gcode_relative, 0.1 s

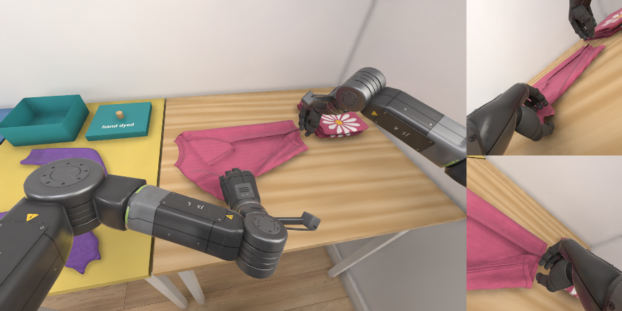R 610 -345 68, 0 0 -100, 100 -1 0, 14, tips 15 32 124, 21 61 125, 4 61 125, -12 62 122, -28 64 109. L 443 -104 26, 42 0 -91, -91 1 -42, 35, tips 15 -22 124, 21 -73 125, 4 -73 125, -12 -72 121, -27 -74 109. Base. Camera 165 -19 476, 67 -14 -73, -18 -98 3

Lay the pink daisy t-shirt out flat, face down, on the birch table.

T1 G91 G1 X0.0 Y0.0 Z0.0 A0.0 B0.0 C0.0 S13.8
T2 G91 G1 X0.0 Y0.0 Z0.0 A0.0 B0.0 C0.0 S7.9
T2 M100 (thumb) 1.2 -11.8 -4.1
T2 M100 (index) -0.5 6.1 -1.5
T2 M100 (middle) 0.0 3.2 -1.0
